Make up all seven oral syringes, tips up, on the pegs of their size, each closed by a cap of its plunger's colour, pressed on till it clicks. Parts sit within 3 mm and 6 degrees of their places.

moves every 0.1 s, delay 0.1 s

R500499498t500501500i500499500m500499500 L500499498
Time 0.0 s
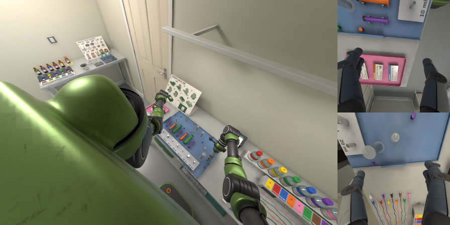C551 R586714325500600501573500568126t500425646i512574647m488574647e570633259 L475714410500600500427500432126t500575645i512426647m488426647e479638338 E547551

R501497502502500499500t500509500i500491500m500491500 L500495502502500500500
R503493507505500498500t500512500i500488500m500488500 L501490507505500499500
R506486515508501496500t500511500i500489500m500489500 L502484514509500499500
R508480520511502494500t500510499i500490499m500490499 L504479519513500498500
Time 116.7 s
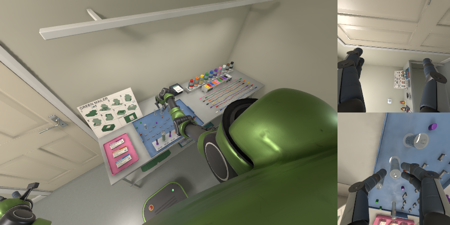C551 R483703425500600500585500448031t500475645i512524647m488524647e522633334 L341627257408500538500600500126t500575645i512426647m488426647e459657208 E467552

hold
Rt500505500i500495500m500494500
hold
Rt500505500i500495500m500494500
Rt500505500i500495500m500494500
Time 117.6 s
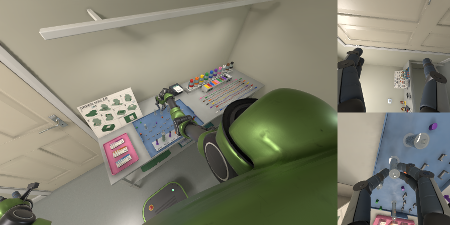C551 R483703425500600500585500448016t500483646i512516647m488515648e522633334 L341627257408500538500600500126t500575645i512426647m488426647e459657208 E467552

Rt500523488i500484492m500482491
Rt500526487i500483491m500481491
R501496499t500521490i500485493m500483493
R501492498500499499500t500520491
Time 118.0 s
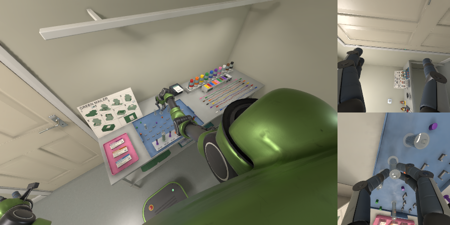C551 R483703425500600500585500448012t500485644i512514646m488514647e522633334 L341627257408500538500600500126t500575645i512426647m488426647e459657208 E467552

R501482498
R501470497499498499500m500483492
R504458493499498499500
R508448486499498499500
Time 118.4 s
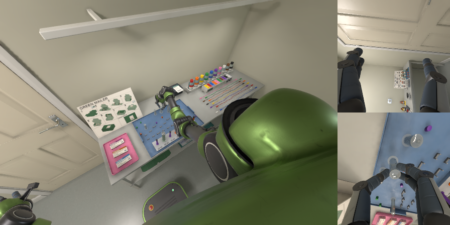C551 R483697425501600500586499449012t500485644i512514646m488514647e523633333 L341627257408500538500600500126t500575645i512426647m488426647e459657208 E467552

R514446477t500521491i500483493m500481492
R520448467499498498500t500524488i500481491m500479490
R525457458t500526486i500479490m500477489
R530467451t500527485i500477489m500476488
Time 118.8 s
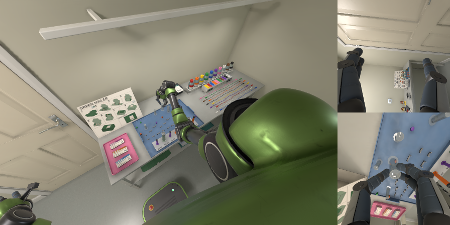C551 R487680417502600499587498451012t500485644i512514646m488514646e525638328 L341627257408500538500600500126t500575645i512426647m488426647e459657208 E467552

R533478446499499499500
R535487443499498499500t500527486
R535494442498498498500
R535498441498498498500
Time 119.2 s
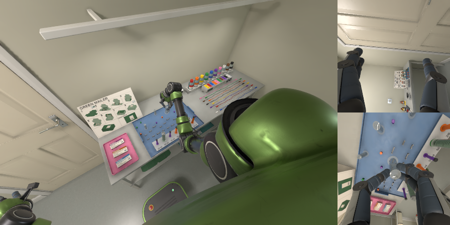C551 R498673400503600499588497452011t500486644i512514646m488514646e530647316 L341627257408500538500600500126t500575645i512426647m488426647e459657208 E467552

R535499441
R536500441499498499500
R534500445499498499500
R530501451498498499500
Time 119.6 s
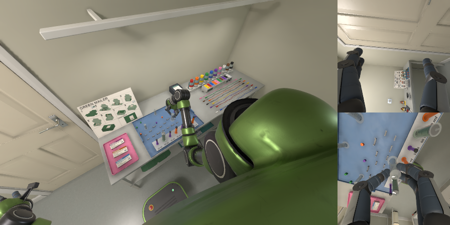C551 R509672381504600499589495454011t500486644i512514646m488514646e536654300 L341627257408500538500600500126t500575645i512426647m488426647e459657208 E467552

R522503463
R513505478499499499500
R506505490t500524488i500479490m500477489
R502504496t500519492i500483493m500482492
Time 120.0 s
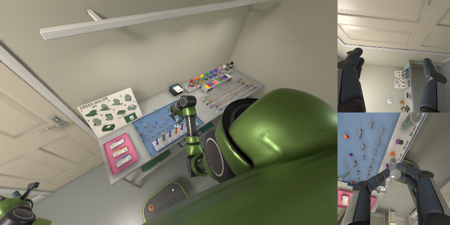C551 R516673370505600498589494456011t500486644i512514646m488514646e539657289 L341627257408500538500600500126t500575645i512426647m488426647e458657208 E467552

Rt500518493
R501501499i500484493
Rt500519492
R501500499
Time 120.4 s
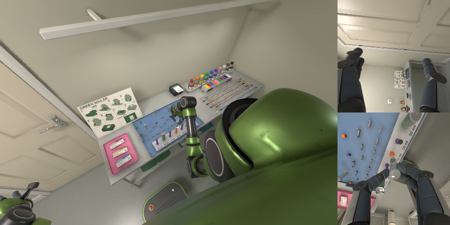C551 R516675370506600497589494456012t500485644i512514646m488514646e539657287 L341627257408500538500600500126t500575645i512426647m488426647e459657208 E467552

hold
R500500499
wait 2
R501500499500500501500
R501501498500500502500
R501503498
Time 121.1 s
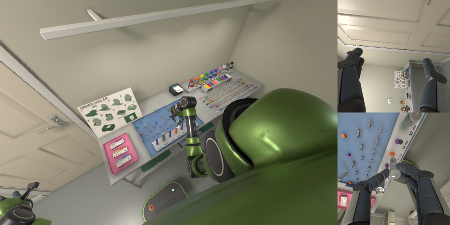C551 R516675370505600497590494456012t500485644i512514646m488514646e539657287 L341627257408500538500600500126t500575645i512426647m488426647e459657208 E467552

R501505498
R501507499
R501509499
R500514499
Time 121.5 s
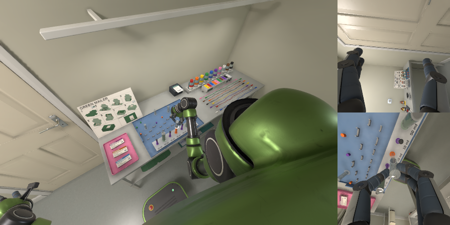C551 R516677370504600497590495456012t500485644i512514646m488514646e539657286 L341627257408500538500600500126t500575645i512426647m488426647e459657208 E467552

R500520499
R500528499
R501535499
R501539499
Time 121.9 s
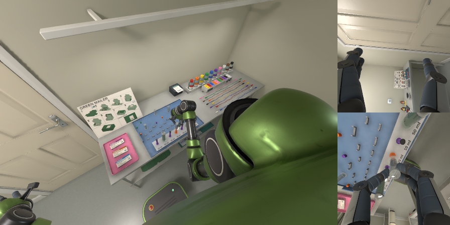C551 R516684370504600497590495456012t500485644i512514646m488514646e540657284 L341627257408500538500600500126t500575645i512426647m488426647e459657208 E467552

R501540499
R501533499
R501525498
R501518498t500522490i500482492m500480491
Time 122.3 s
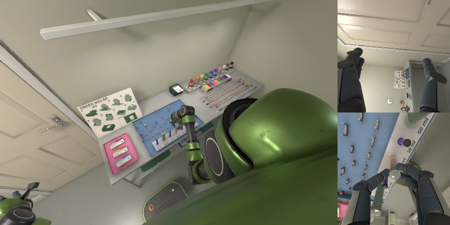C551 R516695370504600498590495456012t500485644i512514646m488513646e540658281 L341627257408500538500600500126t500575645i512426647m488426647e459657209 E467552

R501512499t500525488i500479491m500478490
Rt500527485i500478489m500476488
Rt500527486
Rt500528485i500478490m500477489
hold
R501505499t500515494i500488496m500488496
R501501499t500499500i500499500m500499500
R501500499t500498500i500501500m500501500
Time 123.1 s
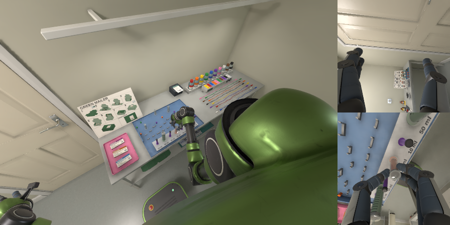C551 R516697370504600498590495456011t500485644i512514646m488514646e540658280 L341627257408500538500600500126t500575645i512426647m488426647e459657209 E467552

R501500499t500497500i500502500m500502500
R501499499t500497500i500503500m500503500
R501495499500502501500t500492500i500508500m500509500
R500488500t500491501i500510500m500511500
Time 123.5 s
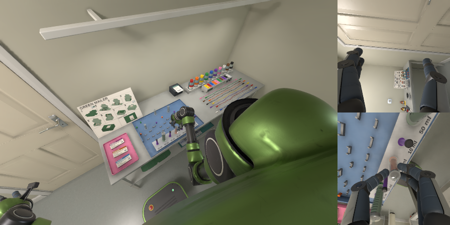C551 R516697370504600497590495456018t500482644i512517646m488516646e540658279 L341627257408500538500600500126t500575645i512426647m488426647e458657208 E467552

R499479501501503501500t500494501i500507500m500508500
R497471510501503501500i500503501m500503500
R494464523501504501500
R490464538
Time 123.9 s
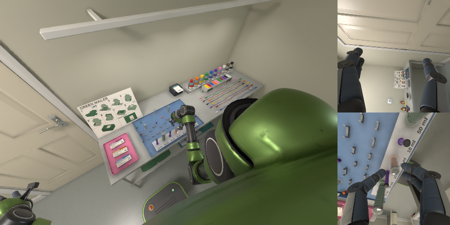C551 R516692371503600498588496453034t500474645i512525646m488526646e540658281 L341627257408500538500600500126t500575645i512426647m488426647e458657208 E467552

R487470549500503500500
R485478556500503500500
R484486559501504501500
R483491560501504501500
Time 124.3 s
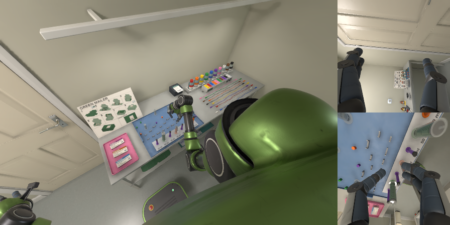C551 R512682385503600498586497450034t500474645i512525647m488526646e537655297 L341627257408500538500600500126t500575645i512426647m488426647e458657208 E467552

R483496560502504501500
R483499561501503501500
R484503561502503501500
R484508560502503501500
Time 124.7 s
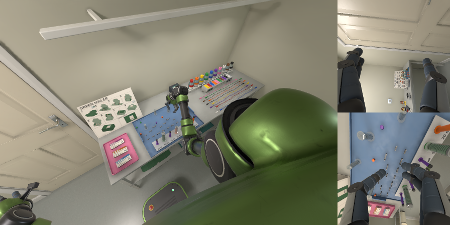C551 R506680405501600498584498446034t500474645i512525647m488526646e534648315 L341627257408500538500600500126t500575645i512426647m488426647e459657208 E467552

R484515558502503501500
R486522550502504501500
R490529538
R494529523501503500500
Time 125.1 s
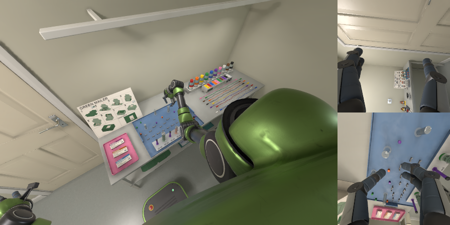C551 R501684425500600499582499443034t500474645i512525647m488526646e530637331 L341627257408500539500600500126t500575645i512426647m488426647e459657208 E467552

R497524511
R499515503
R500507500
R501503498
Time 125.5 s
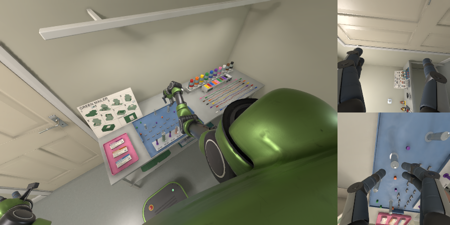C551 R499693431501600499581499441034t500474645i512525647m488526646e529632336 L341627257408500538500600500126t500575645i512426647m488426647e459657208 E467552

hold
hold
R500499499
hold
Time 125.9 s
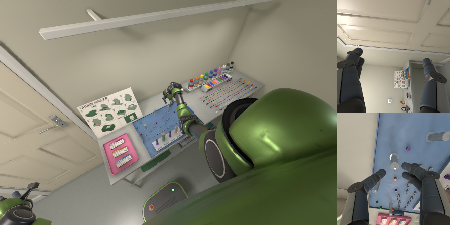C551 R500694431500600499581499441034t500474645i512525647m488526646e529633336 L341627257408500538500600500126t500575645i512426647m488426647e459657208 E467552

hold
R500502499t500502500i500497499m500498500
R500506499501500501500t500510497i500491497m500492498
R501512499t500504499i500496499m500497499
R501517499t500499501i500502501m500500501
R501519499
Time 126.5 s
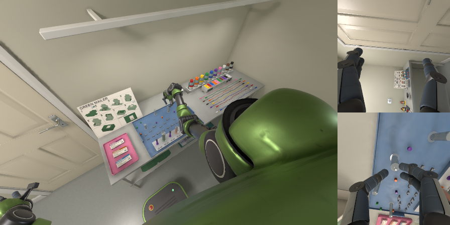C551 R500696431500600500581500441024t500479644i512520645m488521645e529633336 L341627257408500538500600500126t500575645i512426647m488426647e459657208 E467552

R500519499m500502501
R500515499
R500510499t500499500
hold
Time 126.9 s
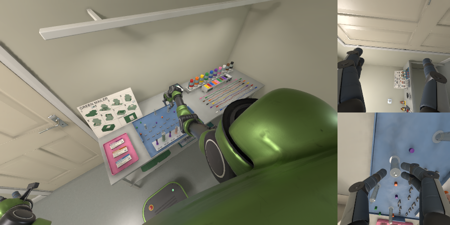C551 R500702431500600500581500441030t500476646i512524647m488523647e529632336 L341627257408500538500600500126t500575645i512426647m488426647e459657208 E467552

hold
R500500498
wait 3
Rt500504500i500496500m500496500
Rt500505500i500495500m500495500
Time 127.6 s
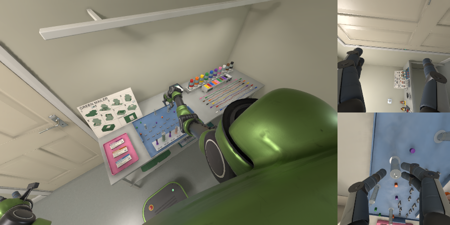C551 R499703431500600500581500441031t500475645i512524647m488523647e529632337 L341627257408500538500600500126t500575645i512426647m488426647e459657208 E467552

Rt500505500i500495500m500495500
Rt500505500i500495500m500495500
Rt500505500i500495500m500495500
Rt500505500i500495500m500495500
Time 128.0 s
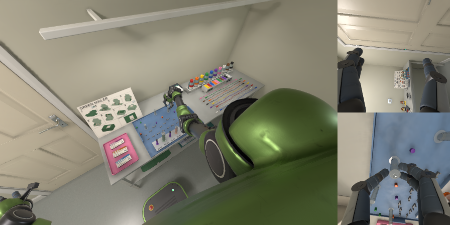C551 R499703431500600500581500441019t500481645i512518647m488518647e529632337 L341627257408500538500600500126t500575645i512426647m488426647e459657208 E467552

Rt500501500i500494500m500495500
Rt500506498i500495498m500495498
Rt500518491i500487494m500487494
Rt500529484i500480490m500480490
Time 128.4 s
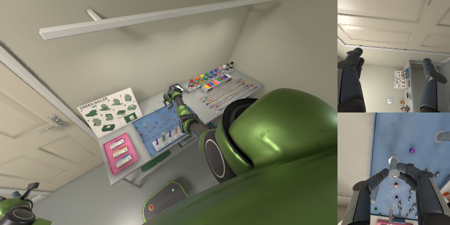C551 R499703431500600500581500441015t500483646i512515647m488515647e529632337 L341627257408500538500600500126t500575645i512426647m488426647e459657208 E467552

R501498499t500530483i500478489m500478489
R501494499500500499500t500527485i500477489m500477489
R501488499500499499500
R501476498t500526486
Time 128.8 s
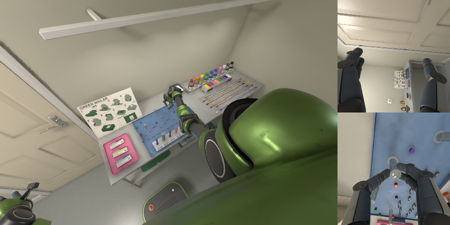C551 R500703431500600500581500441011t500486644i512515646m488514646e529632337 L341627257408500538500600500126t500575645i512426647m488426647e459657208 E467552

R503464496499498499500
R509452492
R517445488499498499500
R528445481499499499500
